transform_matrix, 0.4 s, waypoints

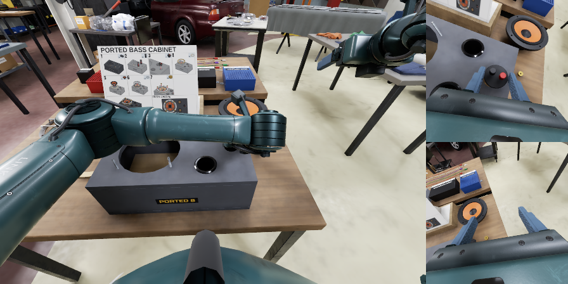R 552 -345 378, 82 -12 -56, -15 -99 -1, 90. L 495 -82 203, 73 11 -67, 15 -99 0, 51. Base. Head -2 43. Camera 112 -3 534, 74 -3 -68, -4 -100 0
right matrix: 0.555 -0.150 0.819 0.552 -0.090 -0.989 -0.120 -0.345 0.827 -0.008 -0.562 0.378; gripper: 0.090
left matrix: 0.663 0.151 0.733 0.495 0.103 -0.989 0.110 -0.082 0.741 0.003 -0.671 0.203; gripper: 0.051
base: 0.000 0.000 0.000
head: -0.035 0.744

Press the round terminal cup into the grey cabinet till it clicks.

right matrix: 0.555 -0.150 0.818 0.552 -0.090 -0.989 -0.120 -0.346 0.827 -0.008 -0.562 0.378
left matrix: 0.659 0.193 0.727 0.496 0.138 -0.981 0.135 -0.080 0.740 0.012 -0.673 0.201; gripper: 0.041
